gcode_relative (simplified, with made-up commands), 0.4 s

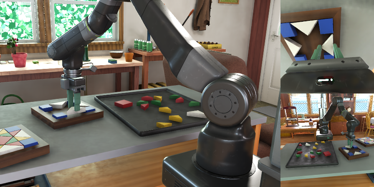R 635 238 919, 0 0 -100, -98 -21 0, 40. Base. Camera -445 547 1278, 84 -47 -26, -48 -87 2

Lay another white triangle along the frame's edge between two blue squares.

G91 G1 X-2.5 Y-0.2 Z-11.0 A0.0 B0.0 C0.0 S35.1
